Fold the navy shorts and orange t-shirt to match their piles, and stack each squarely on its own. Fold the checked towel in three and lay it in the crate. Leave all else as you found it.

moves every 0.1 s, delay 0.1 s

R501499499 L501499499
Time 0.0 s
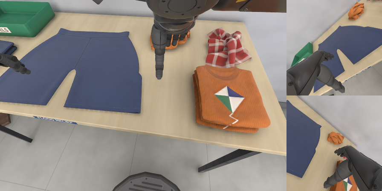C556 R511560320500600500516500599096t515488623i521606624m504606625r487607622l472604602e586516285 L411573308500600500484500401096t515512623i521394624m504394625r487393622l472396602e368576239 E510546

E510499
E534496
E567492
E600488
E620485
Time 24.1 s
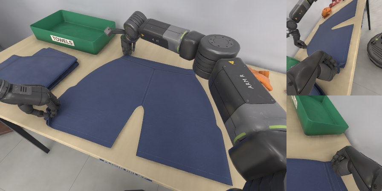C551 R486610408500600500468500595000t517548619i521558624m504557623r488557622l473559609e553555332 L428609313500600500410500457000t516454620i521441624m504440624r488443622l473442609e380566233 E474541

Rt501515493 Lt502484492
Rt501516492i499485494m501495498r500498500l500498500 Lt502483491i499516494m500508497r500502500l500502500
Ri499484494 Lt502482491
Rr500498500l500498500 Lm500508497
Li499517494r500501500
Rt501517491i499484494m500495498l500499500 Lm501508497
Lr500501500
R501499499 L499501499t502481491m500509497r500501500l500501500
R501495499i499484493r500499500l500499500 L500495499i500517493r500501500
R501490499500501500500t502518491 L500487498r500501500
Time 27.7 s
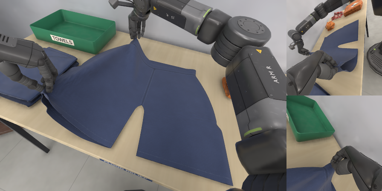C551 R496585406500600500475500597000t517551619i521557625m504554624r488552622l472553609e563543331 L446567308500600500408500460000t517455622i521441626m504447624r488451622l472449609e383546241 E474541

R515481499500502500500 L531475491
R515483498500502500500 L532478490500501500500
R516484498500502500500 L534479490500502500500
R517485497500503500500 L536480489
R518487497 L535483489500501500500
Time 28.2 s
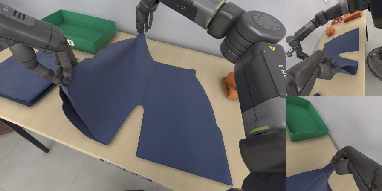C551 R503576406500600500479500598000t517551619i521557625m504554624r488552622l472553609e568539329 L463555304500600500407500462000t517455622i521441626m504447624r488451622l472449609e389538248 E474541

R517488497500502500500 L532486490500501500500e515484512
R516490496500502500500 L528489491
R511493496i499483493 L522492492500501499500
R508495497500501500500m500497499 L515495494
Rt499491505i500496500m500500502r500495500l500496500 L506497496
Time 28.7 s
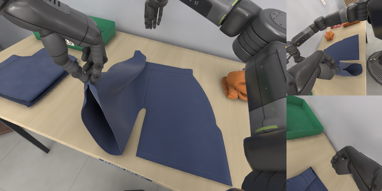C551 R512571405499600500483500598000t516552619i521557625m504552623r488551622l472553609e574538328 L479549300500600500407500464000t517455622i521441626m504447624r488451622l472449609e396530254 E474541

Ri499496500r500499500l500499500 L501498498
Ri499495500m500499502
Rt500497501i499495499m500501501l500502500
Rt501505499i500494498m500499500
Rt500503499i500496498l500501500
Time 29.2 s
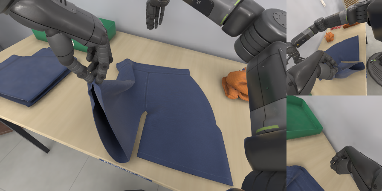C551 R513571405499600500483500599000t515544624i521554626m504552625r488550622l472552609e574537328 L481548299500600500407500464000t517455622i521441626m504447624r488451622l472449609e397530255 E474541

hold
hold
hold
hold
hold
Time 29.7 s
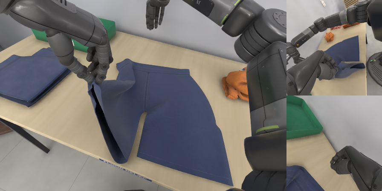C551 R513571405500600500483500599000t515544623i521554625m504552625r488550622l472553609e574537328 L481548299500600500407500464000t517455622i521441626m504447624r488451622l472449609e397530255 E474541

hold
hold
hold
hold
hold
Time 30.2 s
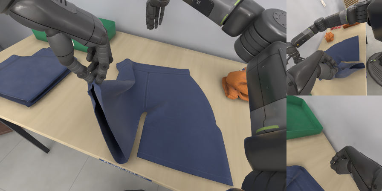C551 R513571405500600500483500599000t515544623i521554625m504552625r488550622l472553609e574537328 L481548299500600500407500464000t517455622i521441626m504447624r488451622l472449609e397530255 E474541

hold
hold
hold
hold
hold
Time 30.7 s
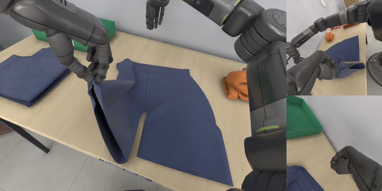C551 R513571405500600500483500599000t515544623i521554625m504552625r488550622l472553609e574537328 L481548299500600500407500464000t517455622i521441626m504447624r488451622l472449609e397530255 E474541

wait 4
Rt500501499i500497499
hold
hold
R499498498t500502500
R495499495t500501500i499497499r500501500
R491501492t500498501i499500500m500502500r500504500l500503500
R485503489t500491501i500506500m500507500r500507500l500507500
R481505486t500494501i500502500m500504500r500505500l500505500
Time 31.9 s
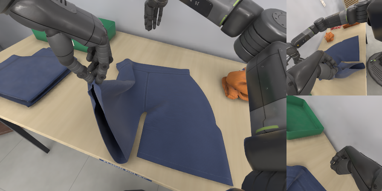C551 R510571403499600500483500599000t515543624i521554626m504552625r488553622l472554609e574537328 L481548299500600500407500464000t517455622i521441626m504447624r488451622l472449609e397530255 E474541

R479507484t500491501i500506500m500508501r500508500l500507500
R480509485t500497500i500501500m500502500r500503500l500503500
R481510485500499500500t500493500i500507500m500507500r500508500l500508500
R481511486t500499500i500501500m500501500r500501500l500502500
R481512486t500494500i500506500m500506500r500506500l500506500
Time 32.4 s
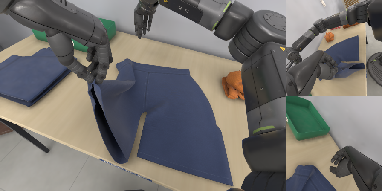C551 R500576396500600500482500598013t515533624i521561625m504561625r488562622l472564609e571538329 L481548299500600500407500464000t517455622i521441626m504447624r488451622l472449609e397530255 E474541

R482513486t500498500i500501500m500502500r500501500l500501500
R483514487t500493500i500507500m500507500r500507500l500507500
R484515487t500498500i500501500m500501500r500501500l500501500
R484517487500499500500t500494500i500506500m500506500r500506500l501506500
R486518489t500490500i500510500m500510500r500510500l501510500
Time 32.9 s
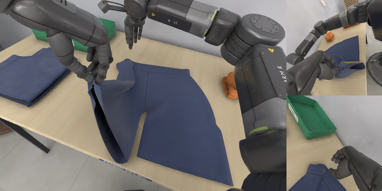C551 R491585389500600500482500598024t515527625i521566625m504566625r488567622l472569609e568541330 L481548299500600500407500464000t517455622i521441626m504447624r488451622l472449609e397530255 E474541

R488519490t500485500i500515500m500514500r500514500l501512500
R489520491t500484500i500516500m500515500r500515500l500515500
R491519492i500510500
R493517493
R496512496501500500500
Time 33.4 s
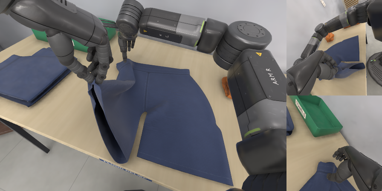C551 R486595385500600500482500598060t514509625i521584626m504584625r488585622l472587609e565545331 L481548299500600500407500464000t517455622i521441626m504447624r488451622l472449609e397530255 E474541

R498509497
R499504498
R499500498
hold
hold
hold
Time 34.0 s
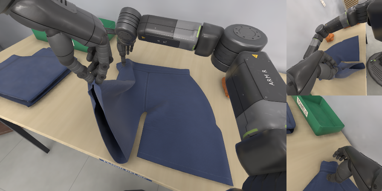C551 R485599384500600500482500598062t515508625i521585626m504585625r488585622l472588609e564547331 L481548299500600500407500464000t517455622i521441626m504447624r488451622l472449609e397530255 E474541

hold
R500501499
R500505499
R500509499
R500512499
R500513499
R500513499
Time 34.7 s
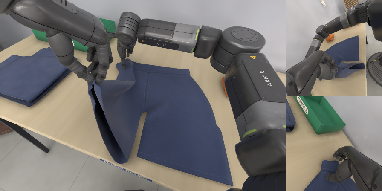C551 R485603384500600500482500598062t515508625i521585626m504585625r488585622l472588609e564549331 L481548299500600500407500464000t517455622i521441626m504447624r488451622l472449609e397530255 E474541

R500511499
R500510498
R499507499
R499504499
R500502499
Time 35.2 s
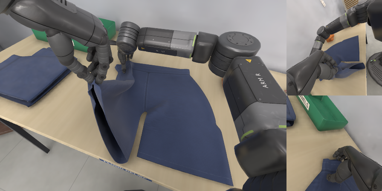C551 R485609384500600500482500598062t515508625i521585626m504585625r488585622l472588609e564552331 L481548299500600500407500464000t517455622i521441626m504447624r488451622l472449609e397530255 E474541

Rt501500500
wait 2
Rt501501500
hold
Rt501504500i500497500m500497500r500497500l500497500
Rt501508500m500498500r500494500l500494500
Rt501517499i499492500m500496500l500494500
Rt501523497i499489499m500494499r500495500l500495500
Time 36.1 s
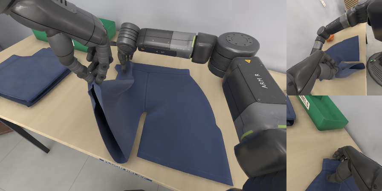C551 R485610384500600500481500598059t515509624i521583626m504583625r488583622l473585609e563552331 L481548299500600500407500464000t517455622i521441626m504447624r488451622l472449609e397530255 E474541

Rt501525495i500487498m500492498r500495500l500496500
Rt501516496i500489498m500491499r500492500l500493500
Rt500505499i500494499m500493500r500491500l500492500
Rt499496502i500499501r500492500l500492500
Ri500500501m500497501r500494500l500494500
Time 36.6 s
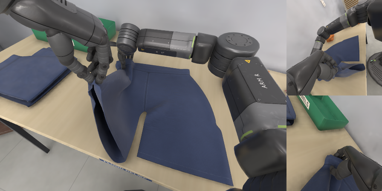C551 R485610384500600500481500598021t516534621i521568624m504573624r488573622l472575609e564552331 L481548299500600500407500464000t517455622i521441626m504447624r488451622l472449609e397530255 E474541

Rt499495502i500501501m500499501r500498500l500498500
Rt499493502i500501501m500500501r500502500l500502500
Rt500497501i501500500r500499500l500499500
Rt500503500i500497500m500499500r500496500l500496500
Rt501511498i500493498m500497499
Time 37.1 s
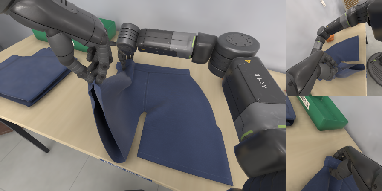C551 R485610384500600500482500598028t515528623i521569625m504571625r488570622l472571609e564552331 L481548299500600500407500464000t517455622i521441626m504447624r488451622l472449609e397530255 E474541

Rt501518495i499490497m500494498
Rt502525491i499486496m500492498r500498500l500498500
Rt502521491i500488497m500493498r500498500l500498500
Ri500490498m500494499r500497500l500497500
Rt502514494i500489497m500495499r500496500l500497500
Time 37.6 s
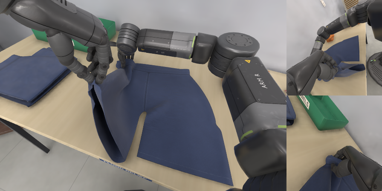C551 R485610384500600500482500598002t516545619i520560623m504563623r488564622l472566609e564552331 L481548299500600500407500464000t517455622i521441626m504447624r488451622l472449609e397530255 E474541

Ri499488496r500496500l500497500
Rt502514494i499487496m500496500r500496500l500497500
Rt502515493i499486495m501496499r500496500l500496500
hold
Rt502516493i500485495m501496499
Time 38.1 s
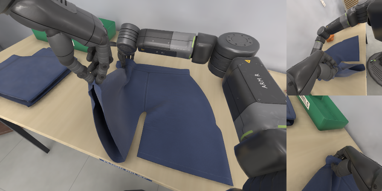C551 R485610384500600500481500598000t516546620i521560625m504559623r488559622l472561609e564552331 L481548299500600500407500464000t517455622i521441626m504447624r488451622l472449609e397530255 E474541

Rr500498499l501499500
Rm500495498l500499500
Rt502517492i498484494m500494498r500498500l500498500
Ri498483494r500498500
Rt502518491
Rm500494498r500498500l500499500
Rt502519491i499483493l500498500
Rr500498500
Ri498482493m500494497
Rt502519490
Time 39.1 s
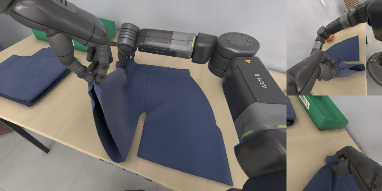C551 R485610384500600500482500598000t517547621i522560626m504557624r488554622l472556609e564552331 L481548299500600500407500464000t517455622i521441626m504447624r488451622l472449609e397530255 E474541

hold
hold
R501493500i500481493
R502485501500501500500
R503476502t503520490m501494498r500499500l501499500
R505469503500502500500
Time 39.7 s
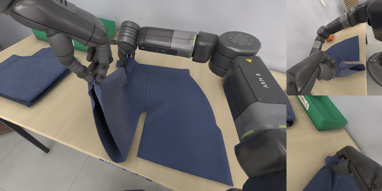C551 R485608384500600500482500598000t516546621i522559626m503557624r488554622l472555609e564551331 L481548299500600500407500464000t517455622i521441626m504447624r488451622l472449609e397530255 E474541

R508467504
R510468504500502500500i498481492m501494497r500499499l500499500
R512469504500502500500
R513469504500502500500r500499500
R516472505r500499500
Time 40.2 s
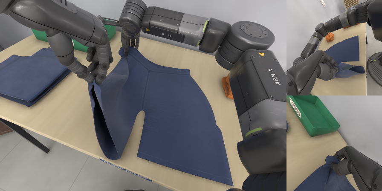C551 R489592387500600500485500599000t517546621i523559626m504556624r488553621l473554609e567545330 L481548299500600500407500464000t517455622i521441626m504447624r488451622l472449609e397530255 E474541

R519474504500502500500
R520477504
R517481502
R514486502500501499500
R510490501
